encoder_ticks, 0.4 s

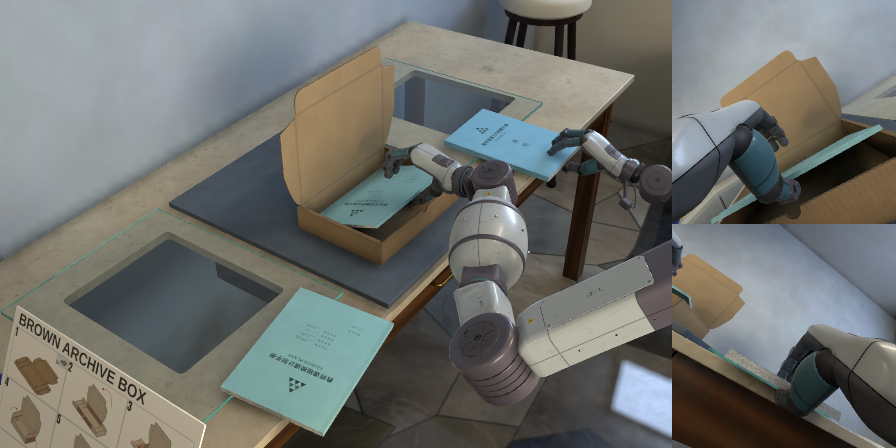R joints 22 59 -26 111 -83 -42 131, 689 -385 18, 90 1 -43, 43 0 90, 15, tips 20 36 152, 28 70 154, 7 72 154. L joints 78 36 -66 109 -16 -66 76, 849 66 116, 67 0 -74, -74 0 -67, 62, tips 22 -10 152, 30 -92 155, 6 -92 154. Torso joints 402. Base. Camera -13 1313 1102, 53 -61 -59, -78 -63 -4
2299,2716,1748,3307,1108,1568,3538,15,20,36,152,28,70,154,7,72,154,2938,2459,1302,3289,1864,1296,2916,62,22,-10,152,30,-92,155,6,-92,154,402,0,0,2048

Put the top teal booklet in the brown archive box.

2299,2721,1750,3312,1142,1581,3518,0,22,59,145,29,50,146,7,57,147,2938,2482,1308,3375,1944,1218,2877,54,22,-19,153,29,-92,155,6,-92,154,402,0,0,2048
